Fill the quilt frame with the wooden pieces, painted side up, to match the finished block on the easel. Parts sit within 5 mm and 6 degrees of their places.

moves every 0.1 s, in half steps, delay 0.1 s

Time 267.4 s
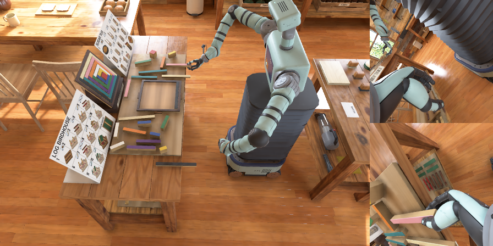C553 R501805608402501478500600503014t512525604i518551605m502552605e579729652 L552850462486599504498504400039t512487604i518435606m503435606e581743411

Rt500499500i500501500m500501500
Rt500499500i500502500
Rt500498500i500502500m500502500
Rt500498500i500502500m500502500
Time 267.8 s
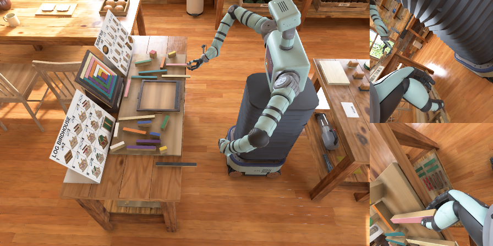C553 R501805608402501478500600503018t512523605i518553605m503553605e579729652 L552850462486599504498504400039t512487604i518435606m503435606e581743411

Rt500495500i500507500m500506500
Rt500490500i500511500m500511500
Ri500511500m501511500
hold
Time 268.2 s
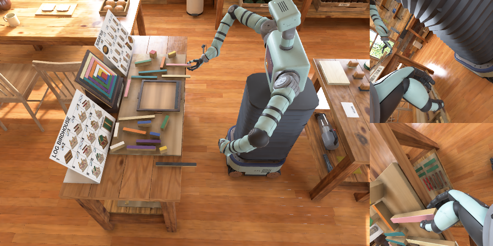C553 R501805608402501478500600503032t512517605i518561605m503561605e579729652 L552850462486599504498504400039t512487604i518435606m503435606e581743411

hold
hold
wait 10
R503498500
R508498500
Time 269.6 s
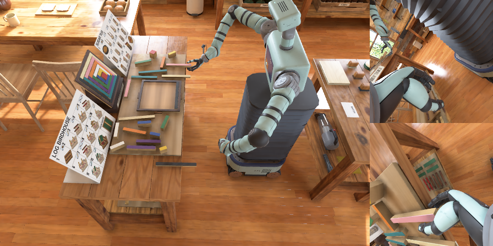C553 R501805608402501478500600503041t512512605i518566605m503566605e579729652 L552850462486599504498504400039t512487604i518435606m503435606e581743411

R516496501
R527496500
R538496500e509492508
R547498499e513496509
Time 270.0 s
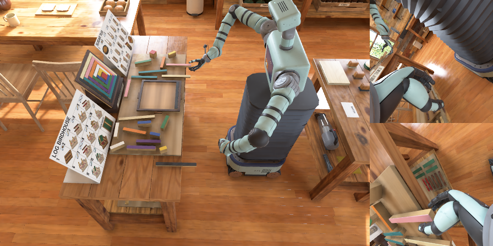C553 R506805608402501478500600503041t512512605i518566605m503566605e580729653 L552850462486599504498504400039t512487604i518435606m503435606e581743411

R552498499
R552496499500500500500
R550498499
R540498501
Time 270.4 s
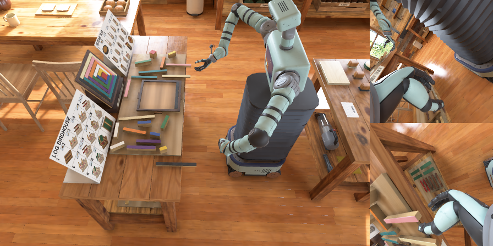C553 R516805608402501479500600504041t512512605i518566605m503566605e585728656 L552850462486599504499504400039t512487604i518435606m503435606e581743411

R527496500
R514498499
hold
hold
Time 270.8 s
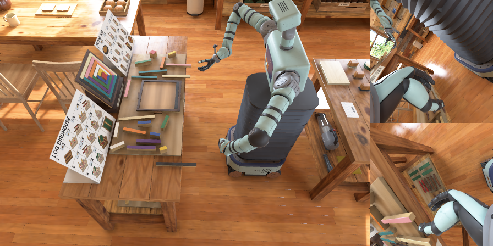C553 R521805608402501478500600503041t512512605i518566605m503566605e588728658 L552850462486599504498504400039t512487604i518435606m503435606e581743412

hold
L496496499500498503500
L483492498499494507500
L466488499498486511500
L449482494498480517500e507500495
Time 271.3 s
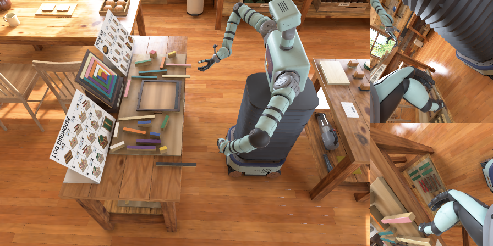C553 R521805608402501478500600503041t512512605i518566605m503566605e588728658 L549849461482598503502503400039t512487604i518435606m503435606e581743411

L436476485494474522500e510498492
L425470472490468523500e515498489
L423462460488464522500
L429458444484460518500
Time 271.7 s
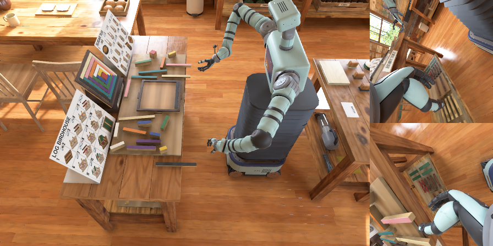C553 R521805608402501478500600503041t512512605i518566605m503566605e588728658 L533844457468595493523500403039t512487604i518435606m503435606e584743410

L439454433479458511500e528496485
L454450426479460502500e530494484
L475448426481466491500e530492484
L495444434484474482500e530490484
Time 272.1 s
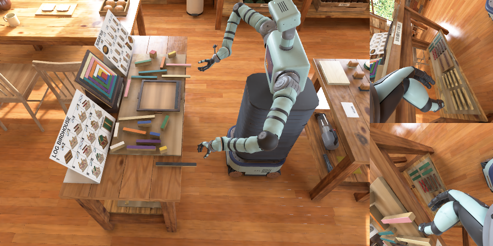C553 R521805608402501478500600503041t512512605i518566605m503566605e588728658 L521834441470590469551488415039t512486604i518435606m503435606e589741406

L512442448490484475500e530488484
L525436466497494470500e528488487
L536430484506504467500e526484489
L540422498513514468500e526478489
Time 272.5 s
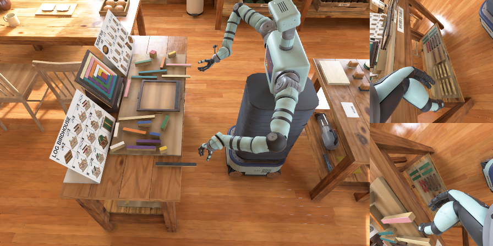C553 R521805608402501478500600503041t512512605i518566605m503566605e588728658 L525821431491592462554473421039t512486604i518435606m503435606e597738402

L540416512519524474500e522478490
L538412524525532479500e517482494
L537412528528536485500e515484495
L535414529528538490500e518486495
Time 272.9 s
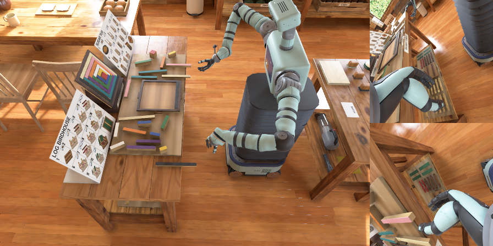C553 R521805608402501478500600503041t512512605i518566605m503566605e588728658 L534802435502597477532478408039t512486604i518435606m503435606e602732400

L532420527527536495500e511488497
L528430523524532497500e507490498
L521444519518526501500e507494498
L515458513513520501500
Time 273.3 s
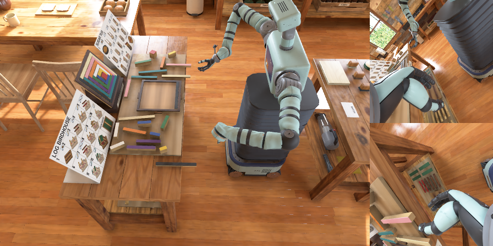C553 R521805608402501478500600503041t512512605i518566605m503566605e588728658 L540786441501600495505495400039t512486604i518435606m503435606e606728399

L512474508508512500500
hold
hold
L501498501500500500500
